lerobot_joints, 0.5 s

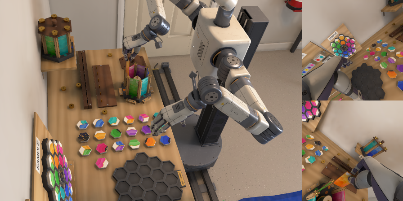R joints 125 11 -104 110 76 -82 99, 497 40 242, 14 -6 -99, 99 -2 14, 0, tips 16 40 124, 17 53 125, 6 45 63, -10 43 56, -22 42 51. L joints 89 93 -53 105 92 -88 13, 429 500 307, 0 0 -100, -100 0 0, 96, tips 15 12 123, 21 -106 124, 4 -106 125, -13 -107 122, -28 -104 102. Torso joints 626. Base. Camera 732 1134 1197, -22 -64 -74, -97 21 11
{"right_j1.pos": 125.4, "right_j2.pos": 11.3, "right_j3.pos": -103.9, "right_j4.pos": 109.7, "right_j5.pos": 76.4, "right_j6.pos": -81.9, "right_j7.pos": 99.4, "right_grip.pos": 0, "right_thumb_x.pos": 15.8, "right_thumb_y.pos": 39.7, "right_thumb_z.pos": 124.1, "right_index_x.pos": 17.1, "right_index_y.pos": 53.0, "right_index_z.pos": 125.4, "right_middle_x.pos": 6.5, "right_middle_y.pos": 44.7, "right_middle_z.pos": 63.1, "right_ring_x.pos": -9.7, "right_ring_y.pos": 42.6, "right_ring_z.pos": 55.8, "right_little_x.pos": -22.0, "right_little_y.pos": 42.1, "right_little_z.pos": 50.9, "left_j1.pos": 88.9, "left_j2.pos": 93.2, "left_j3.pos": -53.0, "left_j4.pos": 105.3, "left_j5.pos": 91.6, "left_j6.pos": -88.5, "left_j7.pos": 12.8, "left_grip.pos": 100, "left_thumb_x.pos": 15.1, "left_thumb_y.pos": 12.0, "left_thumb_z.pos": 123.1, "left_index_x.pos": 21.1, "left_index_y.pos": -105.7, "left_index_z.pos": 124.2, "left_middle_x.pos": 4.0, "left_middle_y.pos": -106.2, "left_middle_z.pos": 125.3, "left_ring_x.pos": -12.5, "left_ring_y.pos": -106.9, "left_ring_z.pos": 121.5, "left_little_x.pos": -28.1, "left_little_y.pos": -104.4, "left_little_z.pos": 102.2, "t1.pos": 626.2, "forward.pos": 0.0, "left.pos": 0.0, "turn_left.pos": 0.0}

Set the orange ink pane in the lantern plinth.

{"right_j1.pos": 120.3, "right_j2.pos": 11.8, "right_j3.pos": -109.9, "right_j4.pos": 115.7, "right_j5.pos": 66.4, "right_j6.pos": -78.2, "right_j7.pos": 110.4, "right_grip.pos": 0, "right_thumb_x.pos": 17.4, "right_thumb_y.pos": 47.9, "right_thumb_z.pos": 121.3, "right_index_x.pos": 18.3, "right_index_y.pos": 43.8, "right_index_z.pos": 121.9, "right_middle_x.pos": 6.5, "right_middle_y.pos": 44.8, "right_middle_z.pos": 63.1, "right_ring_x.pos": -9.8, "right_ring_y.pos": 42.8, "right_ring_z.pos": 55.5, "right_little_x.pos": -21.7, "right_little_y.pos": 42.1, "right_little_z.pos": 50.9, "left_j1.pos": 88.9, "left_j2.pos": 93.1, "left_j3.pos": -53.0, "left_j4.pos": 105.4, "left_j5.pos": 91.6, "left_j6.pos": -88.5, "left_j7.pos": 12.9, "left_grip.pos": 100, "left_thumb_x.pos": 15.1, "left_thumb_y.pos": 12.0, "left_thumb_z.pos": 123.1, "left_index_x.pos": 21.1, "left_index_y.pos": -105.7, "left_index_z.pos": 124.2, "left_middle_x.pos": 4.0, "left_middle_y.pos": -106.2, "left_middle_z.pos": 125.3, "left_ring_x.pos": -12.5, "left_ring_y.pos": -106.9, "left_ring_z.pos": 121.5, "left_little_x.pos": -28.1, "left_little_y.pos": -104.4, "left_little_z.pos": 102.2, "t1.pos": 626.7, "forward.pos": 0.0, "left.pos": -0.2, "turn_left.pos": 0.0}
